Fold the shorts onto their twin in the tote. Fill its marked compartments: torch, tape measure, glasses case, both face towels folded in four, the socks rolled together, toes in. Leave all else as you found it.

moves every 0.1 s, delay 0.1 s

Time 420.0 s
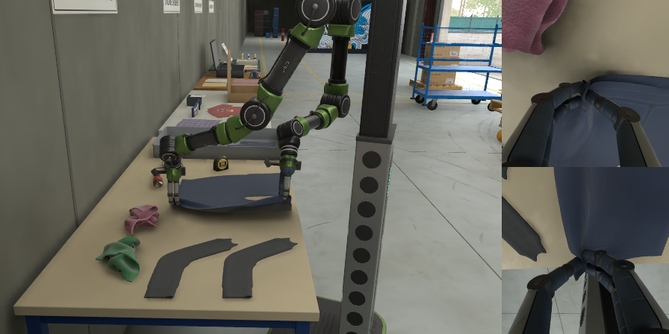C519 R532660626492599494500506600000t500489645i512504646m488503646e589594714 L429676648500600497501502600000t500507645i512490647m488490646e506584617

R499471522495499504500 L502488505496500500500
R499473524495499504500 L501488504496500500500
R499474525495499503500 L501488504496500500500
R499475526495500503500 L501488505496500500500
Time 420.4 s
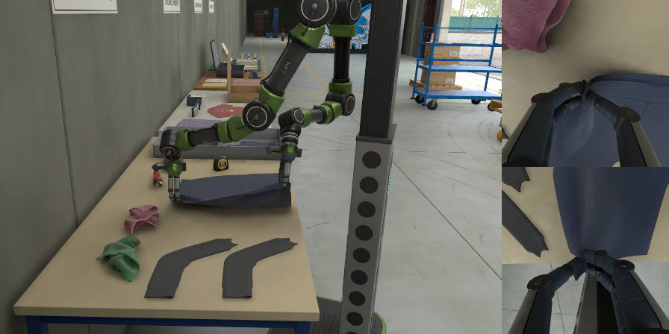C519 R531650633488599488499512599000t500489645i512504646m488503646e596594721 L430673650500600493501507600000t500507645i512490647m488490646e508585618

R499476527494499503500 L502488506496500500500t500473483
R499477528494499504500 L502488506496500500500
R499479530494499504500 L502488506496500500500
R500481530495500503500 L502489506496500500500
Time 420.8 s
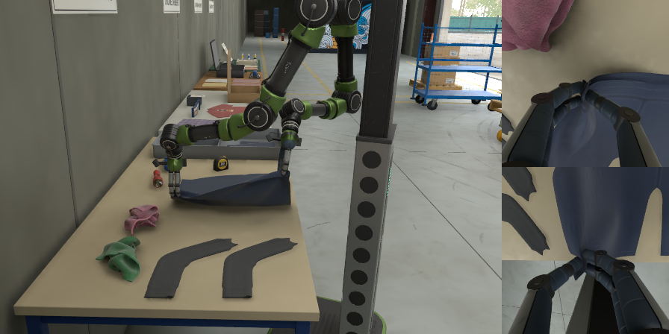C519 R531642641484597482498518598000t500489645i512504646m488503646e604592727 L430669651500599488501512599000t500507644i512490647m488490646e510585619

R499484528496500503500 L501490505497500500500
R499487525496500503500 L501491505497500500500
R499490520 L501493504
R500493515498500502500 L501494503498500500500
